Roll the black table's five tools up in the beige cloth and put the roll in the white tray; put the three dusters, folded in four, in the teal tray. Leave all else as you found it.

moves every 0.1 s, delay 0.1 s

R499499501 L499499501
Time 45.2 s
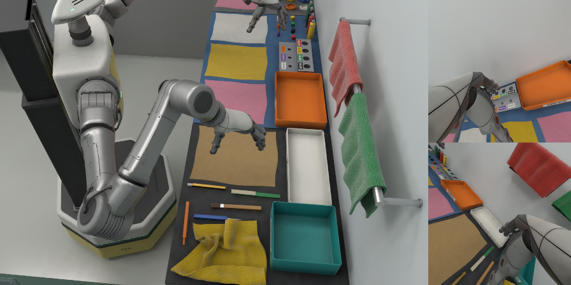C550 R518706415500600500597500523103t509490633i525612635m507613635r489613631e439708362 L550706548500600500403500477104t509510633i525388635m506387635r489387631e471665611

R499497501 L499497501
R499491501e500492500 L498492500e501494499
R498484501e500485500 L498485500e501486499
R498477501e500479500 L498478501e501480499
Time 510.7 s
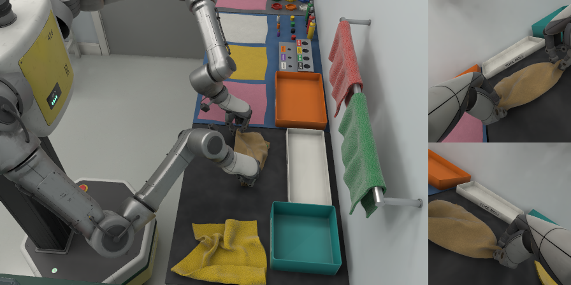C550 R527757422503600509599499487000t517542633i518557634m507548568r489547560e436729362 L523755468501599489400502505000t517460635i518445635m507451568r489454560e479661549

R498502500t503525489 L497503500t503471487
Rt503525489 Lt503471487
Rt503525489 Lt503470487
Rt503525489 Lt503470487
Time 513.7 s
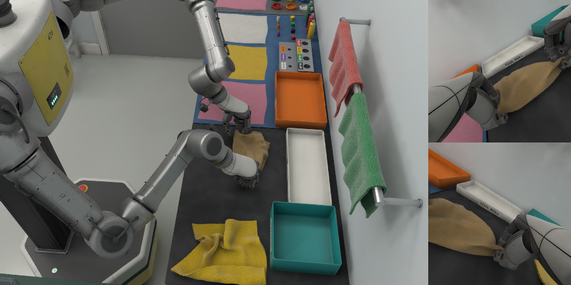C550 R527756421503599510599498487003t516537633i518565634m507547578r489543570e436729361 L523754468501599489400502505014t515471634i516429635m506453581r489456571e479660549

R495485495498497500500t499494501i499505501 L499485503502503500500t500502500i500497500
R492480494497496500500t499495500i500505500m500500501 L500482505503505499500t499504500i499496500
R491477492496496500500t499493500i500507500 L500479505504506499500
R490476492495496501500e509489489 L499479506505506500500i500497500
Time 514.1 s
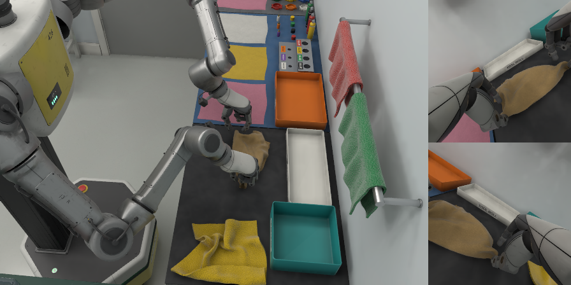C550 R524749419503600507600498492018t515527634i517575635m507547580r489543571e437727358 L523748470501600493401502511019t515474634i516425635m506453581r489456571e479654551

R491477493496496501500 L499479505505505500500i500499500
R492480494496496501500 L500482504504504500500
R494486496 L500488503503503500500
R497492497499499500500 L499493502501502500500
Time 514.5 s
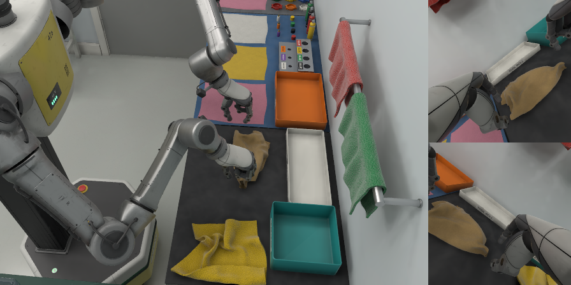C550 R521741415502600500600498497023t514523634i516579635m507547580r489543571e440724355 L523740472502600499402502518021t514476634i517423635m506453580r489456571e478647552

L499497501
R499498500
hold
hold
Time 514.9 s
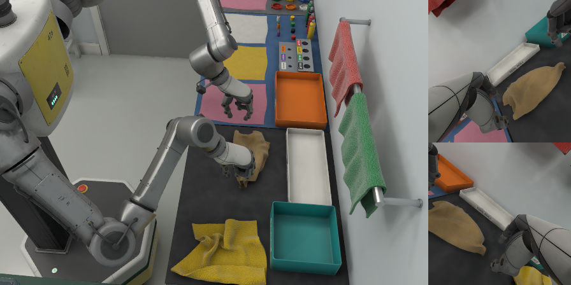C550 R521739415502600500600498498024t514523634i516579635m507547580r489543571e440723354 L523739473501600499402502519021t514476634i517423635m506453580r489456571e478647553

L500500499t500502500i500498500
R498499499 L503500498t500504500i500496500
R497499498 L509502496
R496498497 L514504494
R495498497 L518506492500499500500e508505485
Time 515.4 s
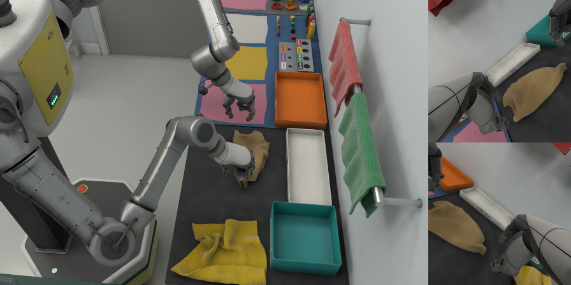C550 R520739415502600500600498498024t514523634i516579635m507547580r489543571e439724354 L526740471501600499402501519026t514479634i517420635m506453580r489456571e479648550

R495497497 L520506492e509505483
R495497497 L519506492500499499500
R494497497 L517507493
R494496497 L513508494
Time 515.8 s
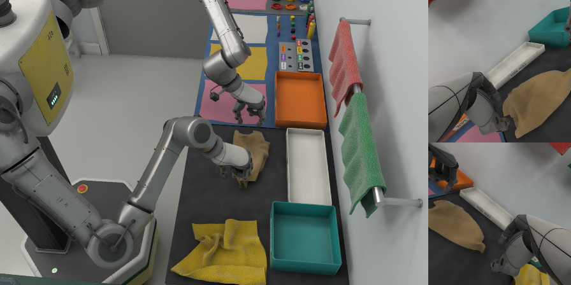C550 R518738414502600500600498498024t514523634i516579635m507547580r489543571e438724353 L535743468501600500402501518027t514479634i517419635m506453580r489456571e482650544

R494496497 L508510496
R494497496 L505512498
R493497497 L503512499
R493497498 L501510499
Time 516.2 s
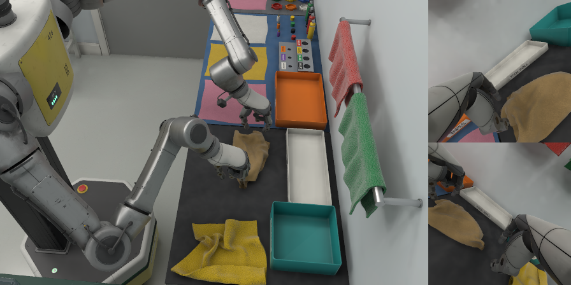C550 R516737412502600500600498498024t514523634i516579635m507547580r489543571e437724351 L538748467501600500402501518027t514479634i517419635m506453580r489456571e483654541

R494498498 L500508500
R495498498 L499508500
R495498498 L499507500
R495499499 L499506499
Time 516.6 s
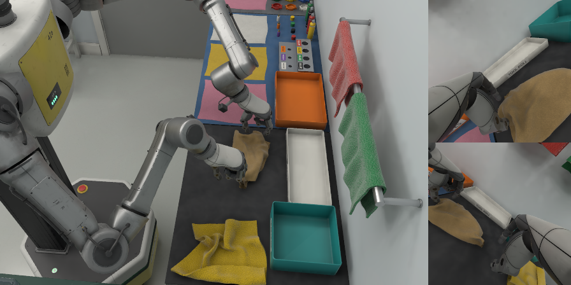C550 R514737411502600500600498498024t514523634i516579635m507547580r489543571e436724350 L539752467502600499402502518027t514479634i517419635m506453580r489456571e483656540

R496499499 L499505500
R497499499 L499503500
L499501500
L499500500
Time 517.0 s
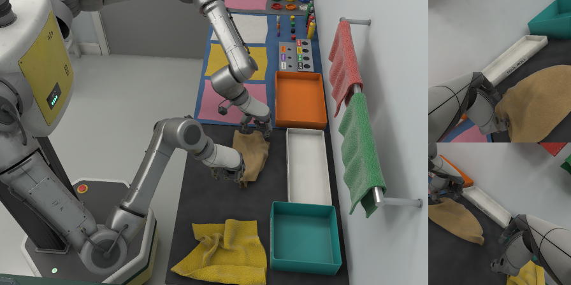C550 R513737411502600500600498498024t514523634i516579635m507547580r489543571e435725350 L539754466502600499402502518027t514479634i517419635m506453580r489456571e484658540

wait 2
Lt500498500i499501500
Lt500496500i500502500
Lt500492499i500507499m500500497r500500498
Lt500499500i500501500m501500500r500501500
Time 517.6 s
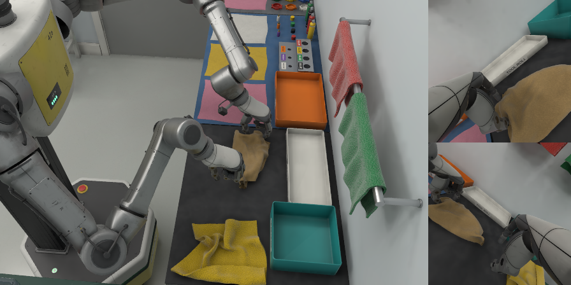C550 R513737411502600500600498498024t514523634i516579635m507547580r489543571e435725350 L539755466502600499402502518022t514476634i517422635m506453580r489456571e484658540

Lt500497499i500504499m500500499
Lt500495499i500506499m500500497r500500497
Lt500494499
Lt500496500m500500497
Lt500497500i501503500m500500497r500500497
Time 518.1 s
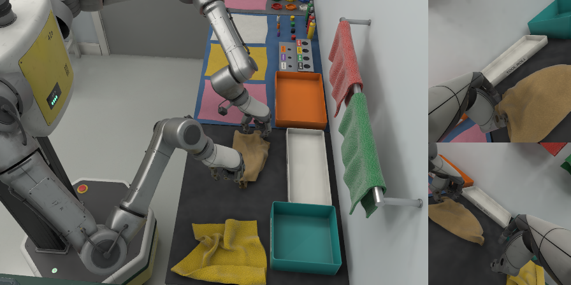C550 R513737411502600500600498498024t514523634i516579635m507547580r489543571e435725350 L539755466502600499402502518013t515470633i517428634m507453576r489456567e484658540

Li500503500m500500497r500500497
Lt500497500i500503500m500500497
Lt500497500i500503500m500500497r500499497
Lt500497500i500503500m500499498
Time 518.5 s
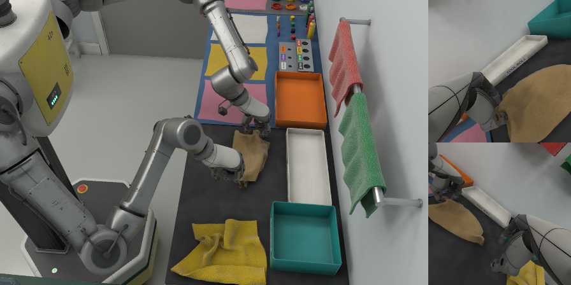C550 R513737411502600500600498498024t514523634i516579635m507547580r489543571e435725350 L539755466502600499402502518009t516467633i517431634m507453572r489456564e484658540

Lt500497500i500503500m500499498r500499498
Lt500497499i500503499m500499499r500499499
Lt500497499i500503499
Lt500497500i500503500
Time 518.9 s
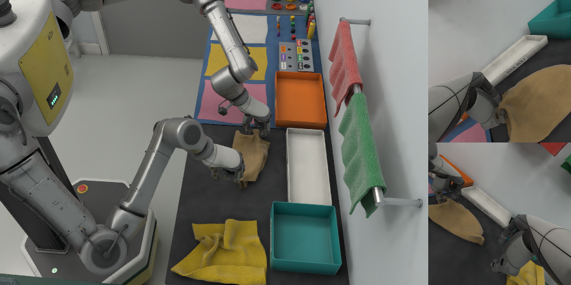C550 R513737411502600500600498498024t514523634i516579635m507547580r489543571e435725350 L539755466502600499402502518004t516463633i517434634m507452570r489455562e484658540

Lt499498500i500502500
Lt499499500
Lt499498500i500503500
hold
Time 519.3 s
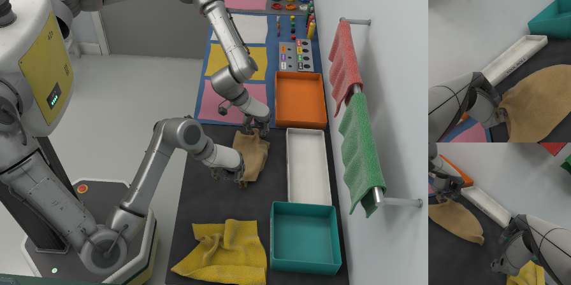C550 R513737411502600500600498498024t514523634i516579635m507547580r489543571e435725350 L539755466502600499402502518001t517461633i517436634m507452570r489455562e484658540

hold
Lt500497499i501503499
Lt500497499
hold
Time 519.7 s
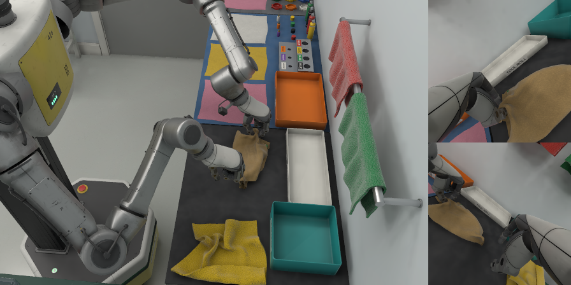C550 R513737411502600500600498498024t514523634i516579635m507547580r489543571e435725350 L539755466502600499402502518000t517459632i518439634m507452570r489455562e484658540

Lt500499500i500501500
Lt499499500
Lt499500500
Lt500495498i501506498
Lt500492498i501508497m500499499r500499499
